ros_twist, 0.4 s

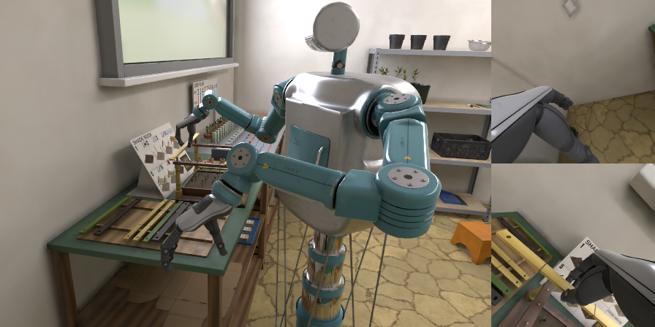R 324 -604 1063, 1 -1 -100, 84 -55 1, 13, tips 15 32 126, 22 60 127, 3 60 126. L 515 211 1052, 0 0 -100, -100 0 0, 96, tips 15 12 123, 21 -106 124, 4 -106 125. Base. Camera 677 797 1456, -39 -86 -32, -91 41 3

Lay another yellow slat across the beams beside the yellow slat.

right_twist: {linear: {x: -0.287, y: -0.037, z: -0.029}, angular: {x: -0.01, y: 0.00, z: 0.03}}
right_gripper: {position: 0.000}
right_thumb: {thumb_x: 0.000, thumb_y: 0.000, thumb_z: 0.000}
right_index: {index_x: 0.000, index_y: 0.000, index_z: 0.000}
right_middle: {middle_x: 0.000, middle_y: 0.000, middle_z: 0.000}
left_twist: {linear: {x: 0.000, y: 0.000, z: 0.000}, angular: {x: 0.00, y: 0.00, z: 0.00}}
left_gripper: {position: 0.096}
left_thumb: {thumb_x: 0.000, thumb_y: 0.000, thumb_z: 0.000}
left_index: {index_x: 0.000, index_y: 0.000, index_z: 0.000}
left_middle: {middle_x: 0.000, middle_y: 0.000, middle_z: 0.000}
cmd_vel: {linear: {x: 0.000, y: 0.000}, angular: {z: 0.000}}
